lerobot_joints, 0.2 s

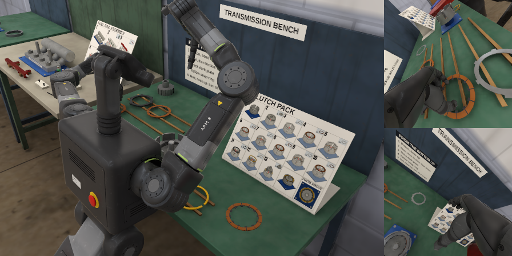R joints 138 6 -78 75 -88 104 -110, 435 49 1272, -1 0 -100, 100 0 -1, 96, tips 15 -12 123, 21 106 124, 4 106 125, -13 107 122, -28 104 102. L joints 87 76 -84 44 125 -99 -106, 390 610 887, 0 0 -100, -24 97 0, 30, tips 15 -15 124, 15 -78 125, 6 -44 74, -10 -40 66, -21 -39 60. Torso joints 237. Base. Camera -355 -711 1713, 59 60 -55, 72 -69 2
{"right_j1.pos": 137.7, "right_j2.pos": 6.0, "right_j3.pos": -78.0, "right_j4.pos": 74.7, "right_j5.pos": -87.8, "right_j6.pos": 103.6, "right_j7.pos": -110.4, "right_grip.pos": 100, "right_thumb_x.pos": 14.9, "right_thumb_y.pos": -12.0, "right_thumb_z.pos": 123.1, "right_index_x.pos": 21.1, "right_index_y.pos": 105.7, "right_index_z.pos": 124.2, "right_middle_x.pos": 3.9, "right_middle_y.pos": 106.3, "right_middle_z.pos": 125.3, "right_ring_x.pos": -12.6, "right_ring_y.pos": 106.7, "right_ring_z.pos": 121.6, "right_little_x.pos": -28.2, "right_little_y.pos": 104.4, "right_little_z.pos": 102.2, "left_j1.pos": 86.6, "left_j2.pos": 76.1, "left_j3.pos": -83.7, "left_j4.pos": 44.3, "left_j5.pos": 125.3, "left_j6.pos": -98.5, "left_j7.pos": -106.5, "left_grip.pos": 32, "left_thumb_x.pos": 15.1, "left_thumb_y.pos": -15.5, "left_thumb_z.pos": 124.2, "left_index_x.pos": 15.0, "left_index_y.pos": -77.7, "left_index_z.pos": 125.4, "left_middle_x.pos": 6.1, "left_middle_y.pos": -43.9, "left_middle_z.pos": 74.1, "left_ring_x.pos": -9.7, "left_ring_y.pos": -40.0, "left_ring_z.pos": 66.0, "left_little_x.pos": -21.3, "left_little_y.pos": -39.0, "left_little_z.pos": 59.7, "t1.pos": 236.8, "forward.pos": 0.0, "left.pos": 0.0, "turn_left.pos": 0.0}

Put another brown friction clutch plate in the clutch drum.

{"right_j1.pos": 137.8, "right_j2.pos": 6.0, "right_j3.pos": -78.0, "right_j4.pos": 74.7, "right_j5.pos": -87.8, "right_j6.pos": 103.6, "right_j7.pos": -110.4, "right_grip.pos": 100, "right_thumb_x.pos": 14.9, "right_thumb_y.pos": -12.0, "right_thumb_z.pos": 123.1, "right_index_x.pos": 21.1, "right_index_y.pos": 105.6, "right_index_z.pos": 124.3, "right_middle_x.pos": 3.9, "right_middle_y.pos": 106.3, "right_middle_z.pos": 125.3, "right_ring_x.pos": -12.6, "right_ring_y.pos": 106.7, "right_ring_z.pos": 121.6, "right_little_x.pos": -28.2, "right_little_y.pos": 104.3, "right_little_z.pos": 102.2, "left_j1.pos": 83.5, "left_j2.pos": 76.0, "left_j3.pos": -83.8, "left_j4.pos": 44.4, "left_j5.pos": 126.8, "left_j6.pos": -96.3, "left_j7.pos": -107.9, "left_grip.pos": 32, "left_thumb_x.pos": 15.0, "left_thumb_y.pos": -15.6, "left_thumb_z.pos": 124.2, "left_index_x.pos": 14.7, "left_index_y.pos": -77.7, "left_index_z.pos": 125.3, "left_middle_x.pos": 6.0, "left_middle_y.pos": -43.3, "left_middle_z.pos": 74.5, "left_ring_x.pos": -9.7, "left_ring_y.pos": -40.1, "left_ring_z.pos": 66.1, "left_little_x.pos": -21.5, "left_little_y.pos": -39.0, "left_little_z.pos": 60.0, "t1.pos": 236.8, "forward.pos": 0.0, "left.pos": 0.0, "turn_left.pos": 0.0}
